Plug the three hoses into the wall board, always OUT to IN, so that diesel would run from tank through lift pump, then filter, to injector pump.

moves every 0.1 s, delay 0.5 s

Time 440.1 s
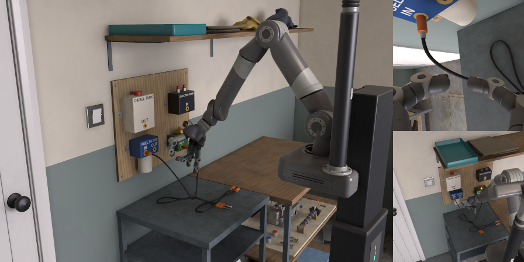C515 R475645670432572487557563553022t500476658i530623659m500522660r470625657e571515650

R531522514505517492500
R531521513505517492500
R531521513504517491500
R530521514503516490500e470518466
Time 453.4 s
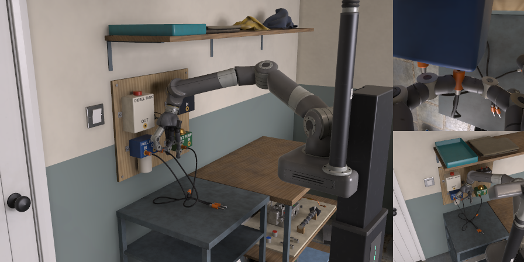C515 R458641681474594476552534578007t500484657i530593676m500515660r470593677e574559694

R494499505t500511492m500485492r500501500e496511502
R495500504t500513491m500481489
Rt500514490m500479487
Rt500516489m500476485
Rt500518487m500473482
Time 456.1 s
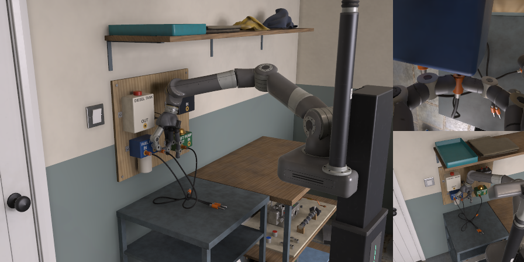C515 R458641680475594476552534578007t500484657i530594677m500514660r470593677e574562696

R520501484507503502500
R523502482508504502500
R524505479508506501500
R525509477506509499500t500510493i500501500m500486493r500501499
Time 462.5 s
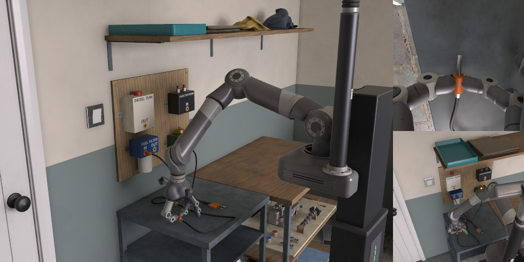C515 R478697631498600510568494573007t500484657i530590678m500515660r470590678e541566670

R500500501
hold
Rt500507495m500491496r500501500
Rt500502499m500497499r500501500
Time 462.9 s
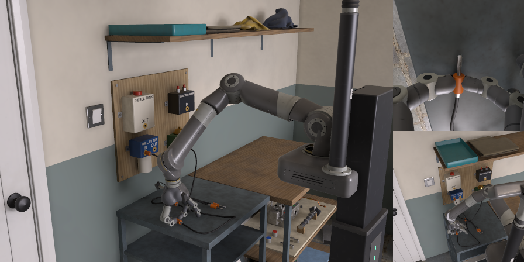C515 R478701631507599515567484572007t500484657i530594677m500514660r470593677e535570664

Rt500499500m500501500r500499500
Rt500498500m500502500r500499500
Rt500496500m500503500
Rt500495500m500504500
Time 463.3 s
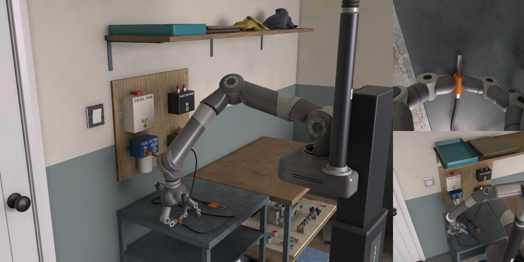C515 R478701631507599515567484572007t500484657i530594676m500515660r470594676e536570664

Rt500494500i500515492m500506500r500514493
Ri500517491r500517491
Ri500517490m500502500r500521488
Ri500516489r500515490
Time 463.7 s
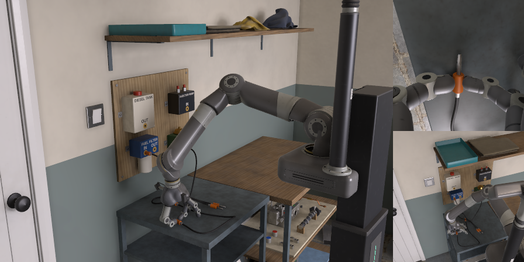C515 R478701631507599515567484572010t500482657i530594676m500516660r470593676e536570664

Rt500500501i500513490r500512491
Ri500510492r500509493
Rr500507495
R502500499501499503500
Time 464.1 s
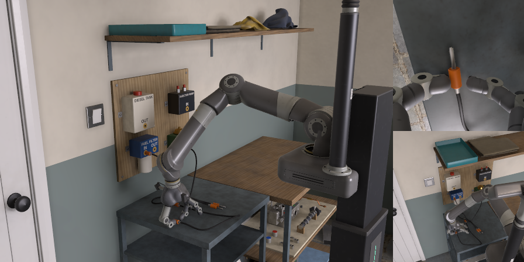C515 R478701631507599515567484572022t500477657i530610668m500522660r470610668e536570664

R503500499503499507500i500501499
R504500498504499510500
R505500497504499512500r500502498
R505501497504499512500r500502498e501487494
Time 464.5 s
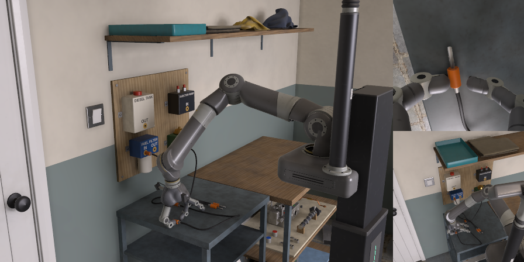C515 R478701631507599515567484572022t500476658i530623659m500521660r470622659e536570664

R505501498504499510500e501490496
R503500498503499507500
R502500499501500505500
Rr500503497
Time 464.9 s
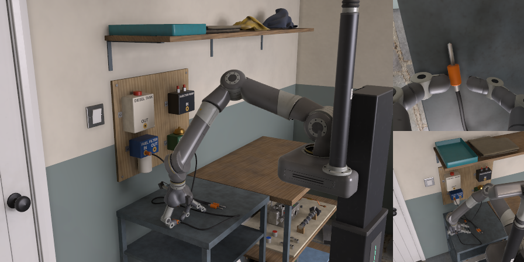C515 R479701631493598521568490573022t500476658i530624657m500521660r470623659e537564663

hold
R500500500
hold
hold
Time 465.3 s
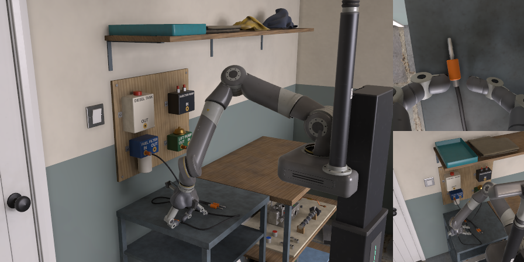C515 R480701630482595524568494573022t500476658i530624657m500521660r470623659e537561661

hold
hold
R497499502501493500500
R494499503500487500500
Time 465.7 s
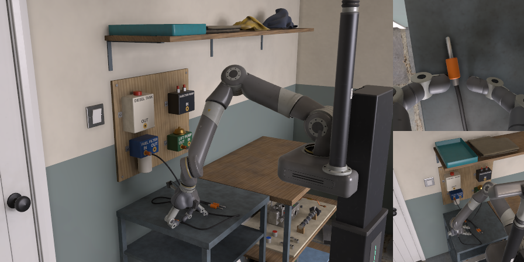C515 R480701630481595524568495573022t500476658i530624657m500521660r470622659e537561661

R493500503500487500500
R494502503500489500500
R496505502500493500500
R499507501
Rt500499501r500502498
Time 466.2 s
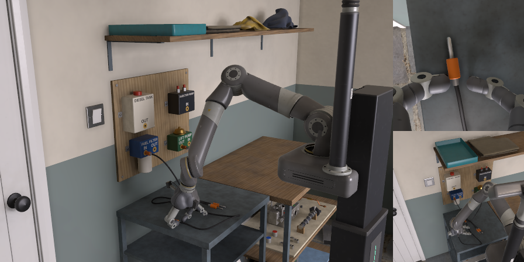C515 R479701630480595524565495576022t500476658i530624657m500521660r470622659e537561662

Rr500502498
Rt500498502r500503497
hold
Rt500497503m500501500
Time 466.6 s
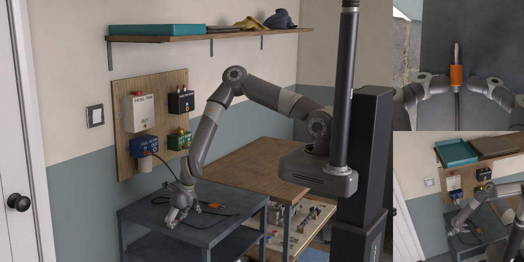C515 R477702631476595520552495585021t500477657i530624657m500521660r470623659e538562664

R501503501r500503496
R500500502
R499500502t500497503r500504496
R498502502r500505495
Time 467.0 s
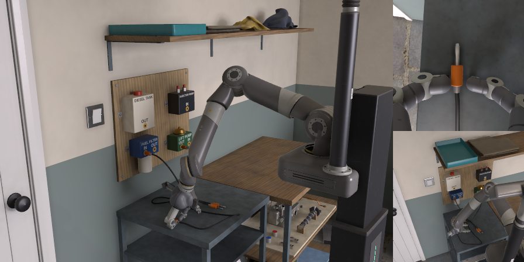C515 R477702631476595520552495585020t500478656i530624657m500521660r470623658e538562664

R499505501r500505494
R499507501r500503497
Rt500497503
Rr500498501
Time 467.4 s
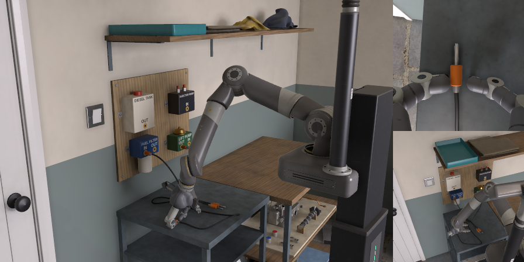C515 R477701631477595520552495585022t500476658i530624657m500522660r470622659e539562665

Rr500498501
Rt500496504
Rr500498501
Rt500496504r500505494
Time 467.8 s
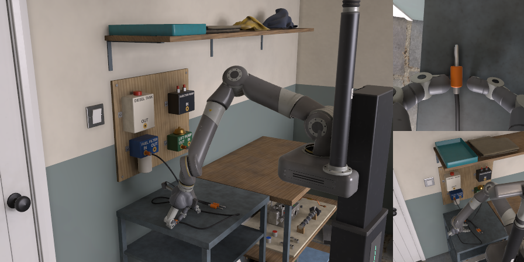C515 R476702631476595520552495586021t500477657i530624657m500522660r470624658e538562665

Rt500502502m500495500r500504496
Rt500503501r500504497
Rt500503501m500495500
Rm500495500
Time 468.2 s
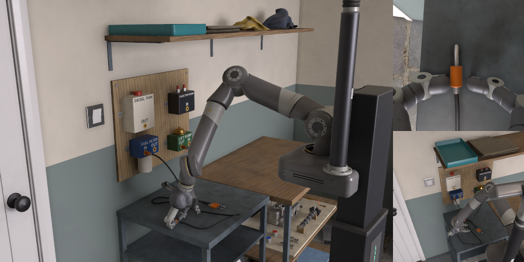C515 R476702631477595520552495586022t500477657i530624657m500522660r470622660e538562664

Rt500502501m500495500
Rt500498501m500498499
Rt500507497i500496504m500486492r500497503
Rt500514493i500493506m500475484r500493506
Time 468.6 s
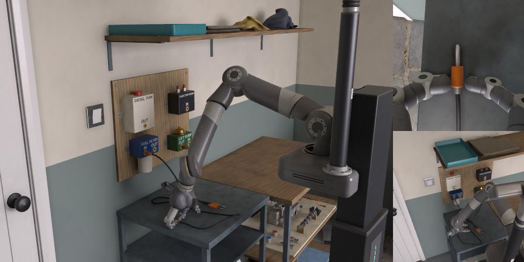C515 R476702631476595520551495586016t500479657i530624657m500518660r470624658e538562664

Rt500519490i500493506m500471479
Ri500492506m500472480r500492507
Rt500519491i500492506m500472481
Ri500492506
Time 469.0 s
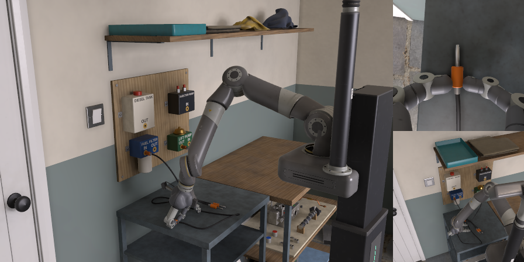C515 R476702631476595520552495586012t500480656i530624657m500515659r470625657e538562665

R501504501i500492505r500490508
R501501501t500519490i500492505m500471480r500490508e502502504
R501496501
R501491499i500493504m500470479
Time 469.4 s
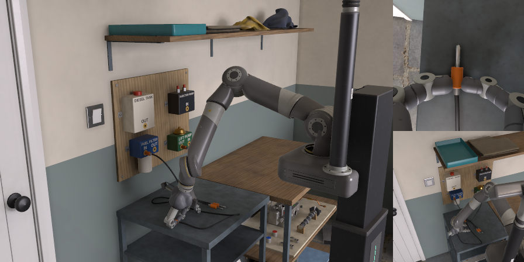C515 R476702631477595520552495585008t500481655i530616664m500513658r470624658e538562664

R503486497r500492506
R507484495t500516492i500494503m500474484r500492505
R509484495t500512494i500493503m500479488r500492505
R509488495t500509496i500494503m500483491r500492505
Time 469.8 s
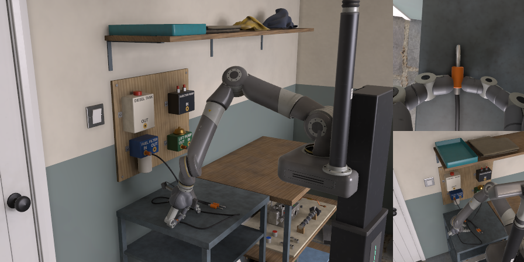C515 R476701632477595521552494585008t500482656i530605671m500513659r470619662e539562665

R507493496i500495502m500484492r500492505
R504497498m500484491r500493504
hold
hold
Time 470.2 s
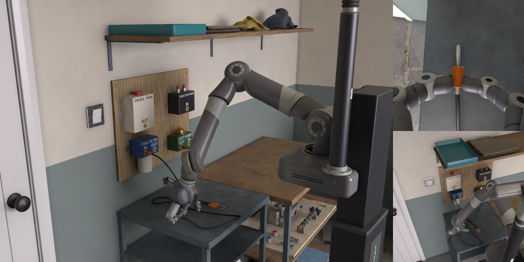C515 R478695630476595520552495585008t500482657i530599675m500513659r470609669e541557664

R504494497500500501500e503496501
R510485492i500501499r500499500e507487500
R517472487500501502500e513475495
R521462484500501502500
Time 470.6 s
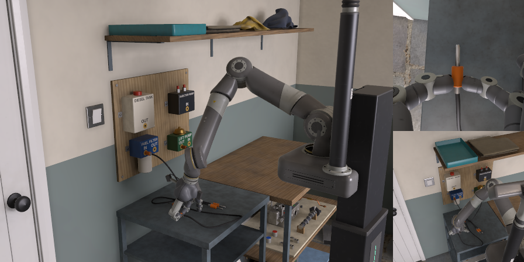C515 R481693629476595520552495585008t500482657i530593677m500514660r470600674e542553663

R523454483501502502500t500510495m500482490r500498501
R523449483501503502500t500512494i500501500m500479487r500497501e527454480
R523446484502503501500t500514492m500476484e532454477
R521445486504503500500t500516491m500474482r500498501e534456474
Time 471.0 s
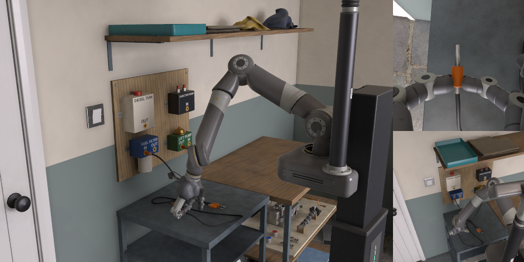C515 R485686626474595520553496585008t500482657i530593677m500514660r470598675e545547663

R519444486504503499500t500518489m500471479e537459472
R517444487504504498500t500519488m500469477e540463471
R517444488505504498500r500499500e541468470
R516444489505504498500e542471469
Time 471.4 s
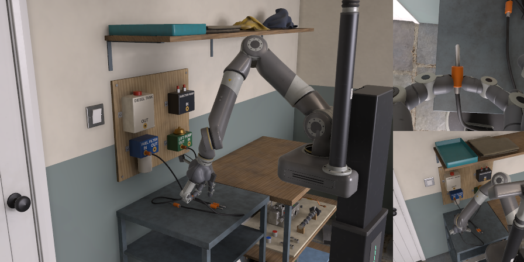C515 R494667619472593522555497583008t500482657i530594676m500513660r470596676e554532657

R515449493505504498500e541476470
R514454497505504498500e540481471
R512461500504503498500e538485469
R509472501502502498500e530489470
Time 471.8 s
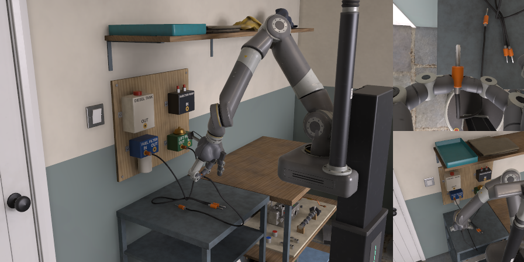C515 R503639613473591531560491580007t500482657i530595676m500513660r470595677e576509641

R506482502502501498500e520494482
R505485503502501499500e511498499
R506485504e506501513
R506484505501501499500e503502520
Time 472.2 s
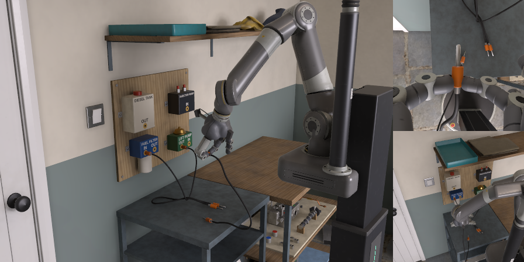C515 R509620612476590538564485576007t500482657i530595676m500513660r470594676e591502631

R506485504502501499500e501504522
R507482505503502500500e502505524
R513470512504503499500
R519460519505503499500
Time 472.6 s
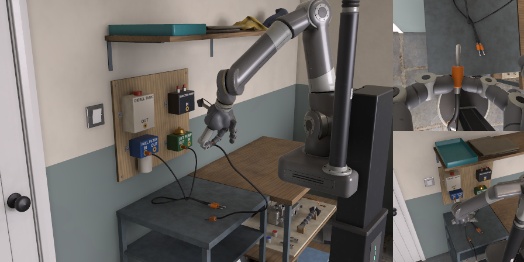C515 R512611613478589541565482574007t500482657i530595676m500513660r470594676e602499626

R522457525506503499500
R522457529507503499500
R522458533507503498500
R522461537507503498500
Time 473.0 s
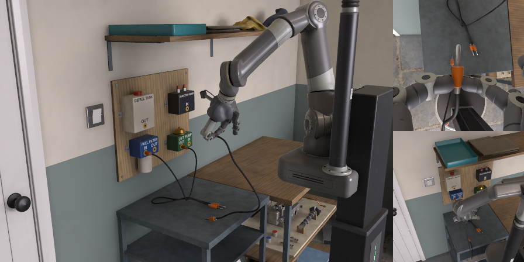C515 R515603615479587544566479572007t500482657i530595676m500513660r470594676e602500634

R519468534507502499500e527505509
R516476529506502498500e530500494
R514479525505502498500e530497487
R514478527505502499500e527502495
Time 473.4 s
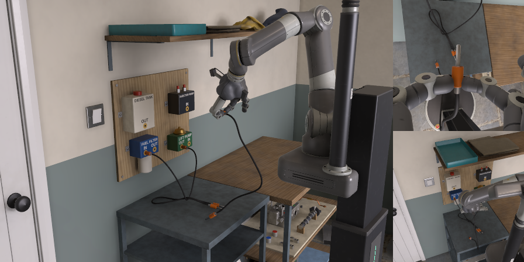C515 R525584627481583552569474568007t500482657i530595676m500513660r470594676e611505650

R516476534505501499500e523508507
R515479532504501499500
R511485523503501499500
R505492511503501499500
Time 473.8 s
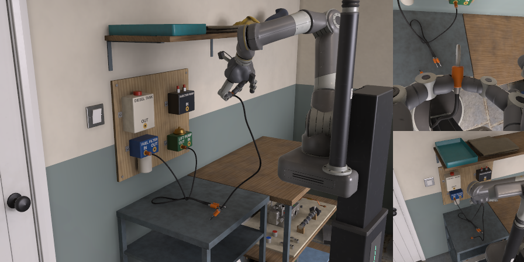C515 R533570641483579559570468564007t500482657i530595676m500513660r470594676e624508656

hold
R500500501
hold
hold
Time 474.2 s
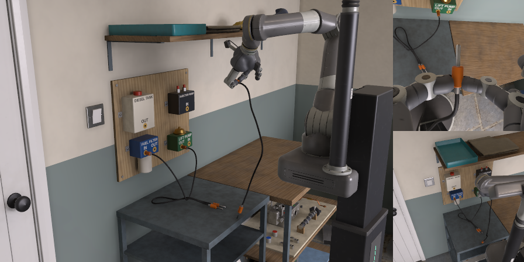C515 R540560656484576564571464561007t500482657i530595676m500513660r470594676e637511659

hold
hold
hold
hold
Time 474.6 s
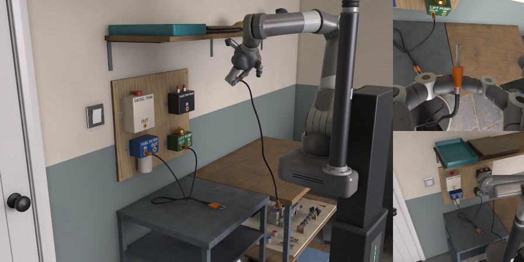C515 R540559657485575565571462560007t500482657i530595676m500513660r470594676e637511658

hold
hold
hold
hold
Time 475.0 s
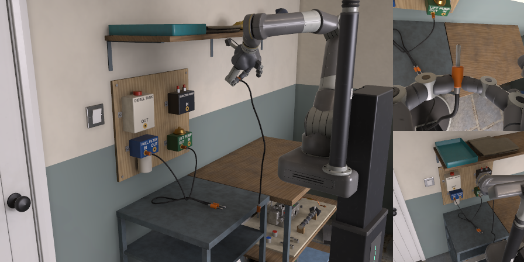C515 R540559657485574565571462559007t500482657i530595676m500513660r470594676e637511658

hold
hold
hold
hold
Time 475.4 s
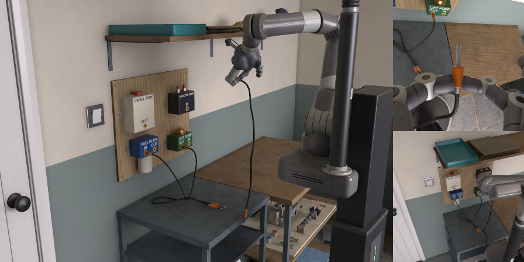C515 R540559657485574565571462559007t500482657i530595676m500513660r470594676e637511658

hold
hold
hold
hold
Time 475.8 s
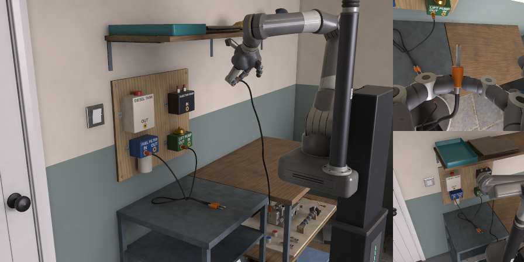C515 R540559657485574565571462559007t500482657i530595676m500513660r470594676e637511658

hold
hold
hold
hold
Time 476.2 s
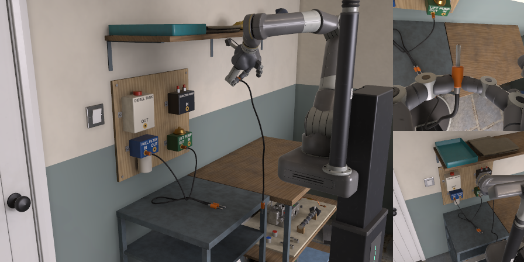C515 R540559657485574565571462559007t500482657i530595676m500513660r470594676e637511658

hold
hold
hold
hold
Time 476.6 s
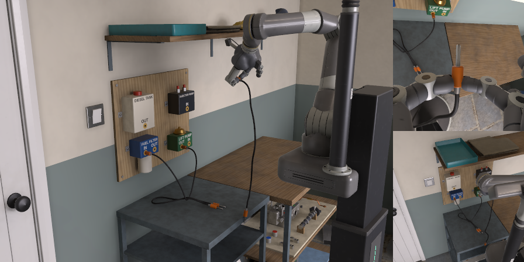C515 R540559657485574565571462559007t500482657i530595676m500513660r470594676e637511658

hold
hold
hold
hold
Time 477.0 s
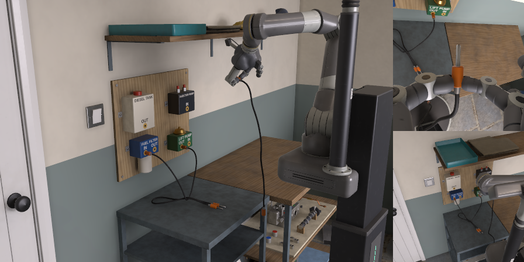C515 R540559657485574565571462559007t500482657i530595676m500513660r470594676e637511658

hold
hold
hold
hold
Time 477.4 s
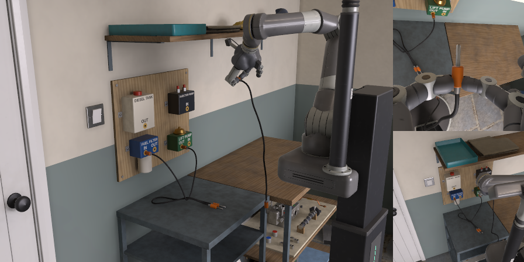C515 R540559657485574565571462559007t500482657i530595676m500513660r470594676e637511658

hold
hold
hold
hold
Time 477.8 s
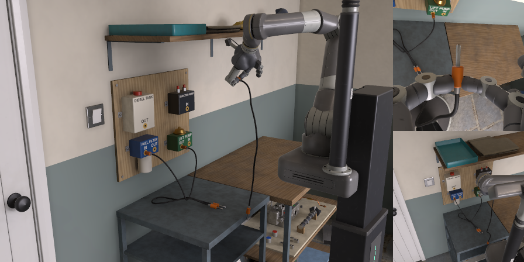C515 R540559657485574565571462559007t500482657i530595676m500513660r470594676e637511658

hold
hold
hold
hold
